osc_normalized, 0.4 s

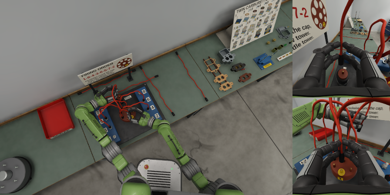R 502 289 204, 36 91 -19, 93 -37 1, 0, tips 18 -5 145, 18 8 147, -18 13 146, -18 -11 146. L 642 394 238, 69 -71 -16, -72 -70 0, 3, tips 18 10 148, 18 -10 148, -18 -12 146, -18 11 146. Base. Camera 223 187 1354, 32 0 -95, 7 -100 3

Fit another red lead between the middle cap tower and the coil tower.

[0.112, 0.123, -0.057, 0.027, 0.004, -0.112, 1.00, 0.000, 0.000, 0.000, 0.000, 0.000, 0.000, 0.000, 0.000, 0.000, 0.000, 0.000, 0.000, 0.019, -0.066, -0.244, 0.013, 0.003, 0.031, 1.00, 0.000, 0.000, 0.000, 0.000, 0.000, 0.000, 0.000, 0.000, 0.000, 0.000, 0.000, 0.000, 0.000, 0.000, 0.000]
